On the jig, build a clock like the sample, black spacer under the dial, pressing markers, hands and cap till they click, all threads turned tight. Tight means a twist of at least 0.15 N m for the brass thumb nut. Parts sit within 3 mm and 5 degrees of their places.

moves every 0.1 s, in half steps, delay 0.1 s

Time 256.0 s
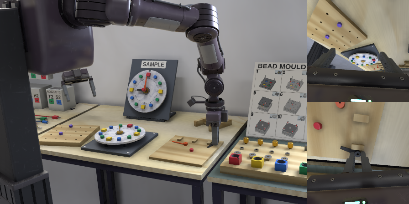C515 R549638589500600500529500596014e532522531 L414607669526584452588500548110e349510657

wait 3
R501498494
hold
R500498497
hold
hold
R500488497
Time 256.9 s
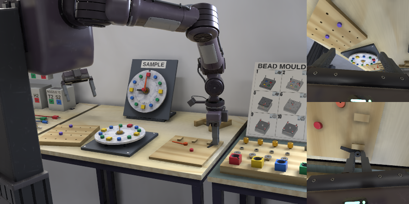C515 R549638588500600500529500596014e532522531 L414607669526584452588500548110e349510657

R497474497
R487456500500504500500
R474446503500510500500
R448444509500518500500
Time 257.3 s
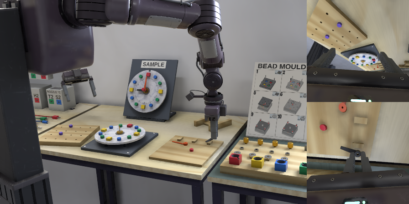C515 R546629589500600500532500595014e534518528 L414607669526584452588500548110e349510657

R423448516500528500500
R402456523498538501500e497492518
R392466526498546501500e491502530
R386474528500548500500e486512540
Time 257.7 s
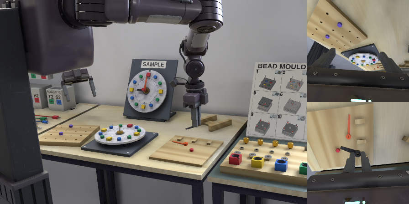C515 R526619595500600500557500582014e534516529 L414607669526584452588500548110e349510657

R385480527500552500500
R384486525500554500500
R382488527501554502500e471512562
R383492528500554500500e463504574
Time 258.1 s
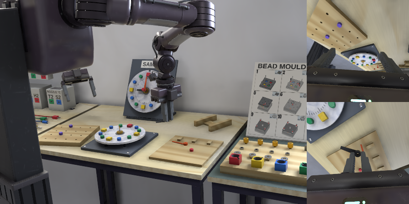C515 R500616602500600500585500553014e530520540 L414607669526584452588500548110e349510657

R385496530500552500500e455498581
R383502528501550502500e448500579
R388504527501546502500e440500578
R397510522500538500500e438512566
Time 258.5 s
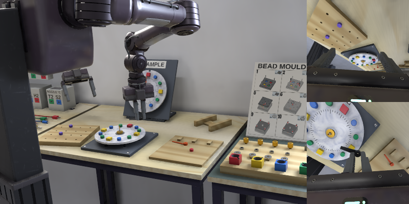C515 R474616609500600500598500518014e519520557 L414607669526584452588500548110e349510657

R413514520500528500500e442516552
R436520514501518502500e452504542
R459520507501510502500e464502529
R481512502
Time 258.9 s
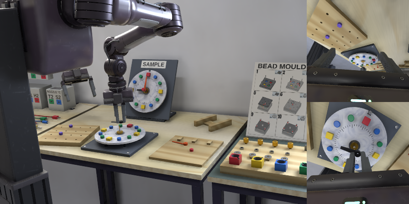C515 R459620613500600500600500503014e508521567 L414607669526584452588500548110e349510657

hold
hold
R499498496
R497500497500494500500
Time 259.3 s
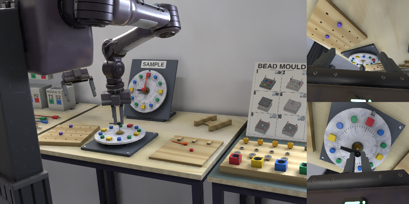C515 R458621613500600500600500503014e508522567 L414607669526584452588500548110e349510657

R502504499500462500500
R504510499502434499500
R503512500506452498500
R500514497510484500500 L500498497
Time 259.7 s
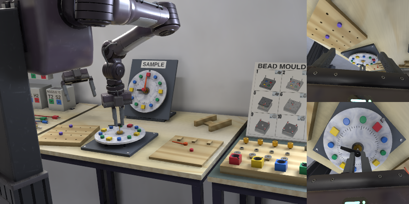C515 R459623614501600502594499535014e507520568 L414607669526584452588500548110e349510657

R501514494514498501500
R501512494514500501500
R502508496508500501500
R500506497
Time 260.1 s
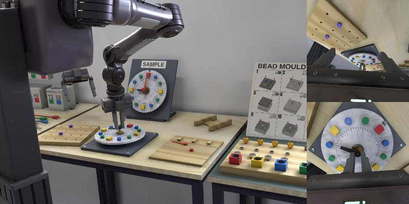C515 R459626613500599510593496536014e510522565 L414607669526584452588500548110e349510657

R499504498497500500500
R498502501494500499500
R500502500492500499500
R500500497489500499500
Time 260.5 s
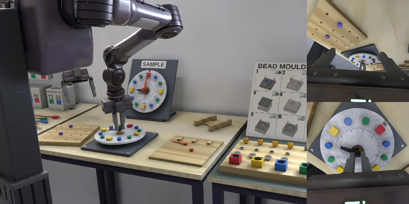C515 R459627614500600506593498536014e508522567 L414607669526584452588500548110e349510657

R500500497490500500500
R499502496493500501500
hold
hold
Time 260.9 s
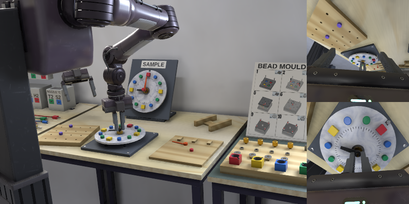C515 R459627614500600500593500536014e506523568 L414607669526584452588500548110e349510657

R500498497
hold
R500498497500504500500
R499498498500516500500
R497500497500528500500e496506501
R499500496500534500500
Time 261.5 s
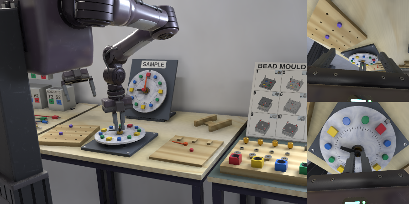C515 R459627614500600500596500528014e506524568 L414607669526584452588500548110e349510657

R499498496500536500500
R499498496500536500500
R497500497502532499500
R497498497500520500500
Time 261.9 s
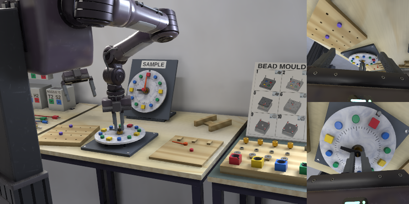C515 R458627613500600500600500501014e506526567 L414607669526584452588500548110e349510657

hold
hold
R500500497
R500502497
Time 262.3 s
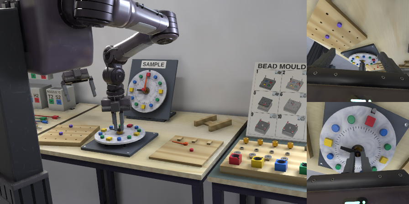C515 R458627613500600500600500496014e506527567 L414607669526584452588500548110e349510657

R500510497
R500518497
R500518497
hold
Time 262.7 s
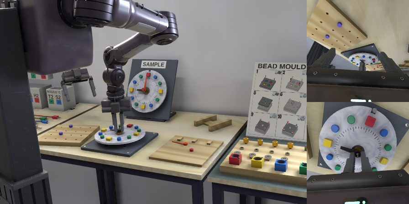C515 R458628613500600500600500496014e506527566 L414607669526584452588500548110e349510657

R500510497
R500504497497500500512
R500502497
hold
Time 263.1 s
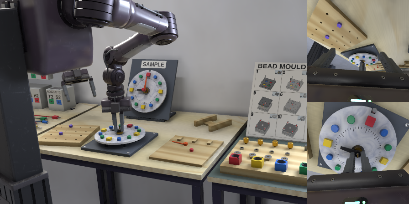C515 R459628614501600499600499495020e506527567 L414607669526584452588500548110e350510657

R496502495
hold
hold
R493486495
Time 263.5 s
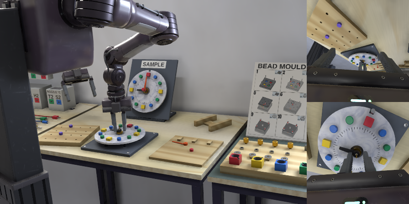C515 R459628614501600499600499495025e506527567 L414607669526584452588500548110e349510657

R498472494501498502500e507480502
R521462491500494500497
R540460483500486500500
R567466474500474500500
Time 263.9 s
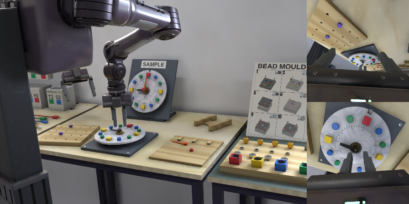C515 R462621612500600500600500501026e511522565 L414607669526584452588500548110e349510657

R589474466500462500500
R603484462500452500500
R609492460500442500500e556456442
R611500458500438500500e547456444
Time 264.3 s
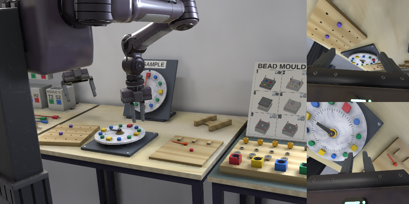C515 R484617604500600500593500536023e524513552 L415607669526584452588500548110e349510657

R612506460500436500500
R612516460500438500500
R609524460500442500500
R593534465500452500500
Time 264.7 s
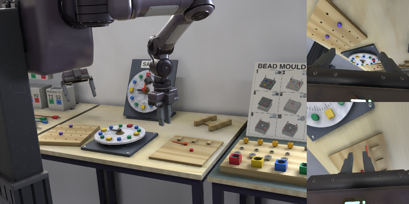C515 R509621595500600500567500574023e532507539 L414607669526584452588500548110e349510657

R575542472500462500500e510524471
R548544479500474500500e505540481
R524540488502486499500e500540490
R509524495e497526497
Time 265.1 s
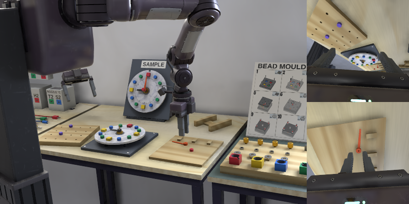C515 R521630591500600500550500587023e533514534 L414607669526584452588500548110e349510657

hold
R499498498500500500500
hold
R500502497
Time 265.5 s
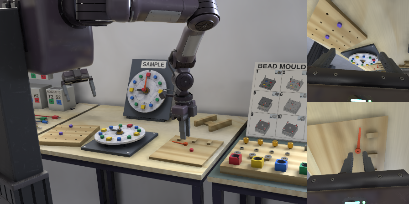C515 R521631591500600500550500587023e533515534 L414607669526584452588500548110e349510657

R497516497
R497530497
R497528497
R500520497
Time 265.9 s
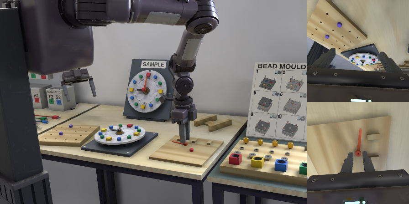C515 R521636591500600500550500587023e532518535 L414607669526584452588500548110e349510657

R500510497
hold
hold
R500498497500500500477
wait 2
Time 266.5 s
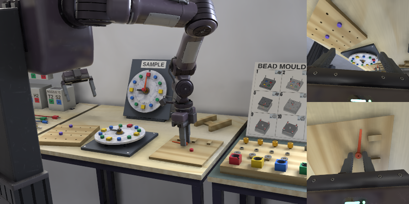C515 R521638591500600500550500587023e532519536 L414607669526584452588500548110e349510657

R499500498
hold
hold
hold
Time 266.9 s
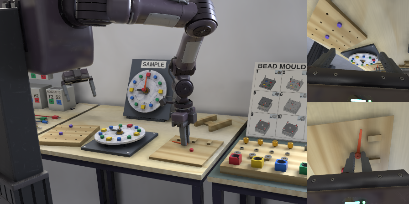C515 R521638591500600500550500587014e532519536 L414607669526584452588500548110e349510657

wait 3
R500488497
R499474498500502500500
R490456500502508499500
R477444503503518500500
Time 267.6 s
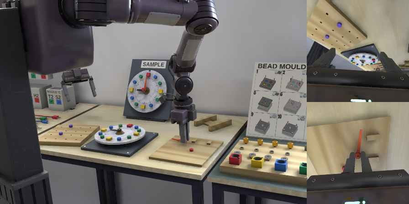C515 R520632592500600500552500585014e533516534 L414607669526584452588500548110e349510657

R452440514506532501500
R428444523507546499500e497490513
R406454530509560498500e488504530
R393464536511572501500e480522539
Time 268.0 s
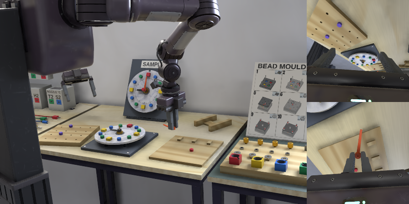C515 R505620597502600506578495563014e533514536 L414607669526584452588500548110e349510657

R388476537513578503500e474532547
R387486538514578504500e466540553
R387492538514576507500e457544558
R387498536515572509500e447544562
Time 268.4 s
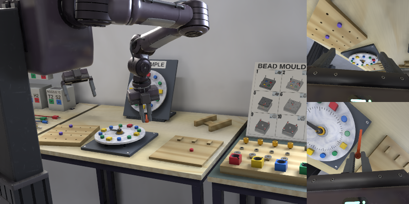C515 R483617605504599513599494516014e528520544 L414607669526584452588500548110e349510657

R397506532514560507500e444540558
R412512528511546507500
R436518519507530505500
R459520510503516503500
